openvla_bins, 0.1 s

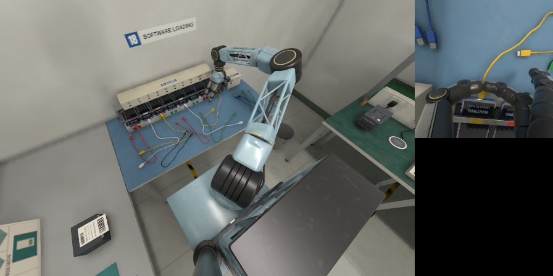R 82 -343 1134, 2 66 75, -76 50 -42, 0, tips 0 -13 159, 30 102 173, 0 7 161, -30 102 173. Base. Camera 1631, 0 -53 -85

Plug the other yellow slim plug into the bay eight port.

128 128 128 128 128 128 23 128 126 129 128 128 128 128 131 129 128 133 124 128 128 128
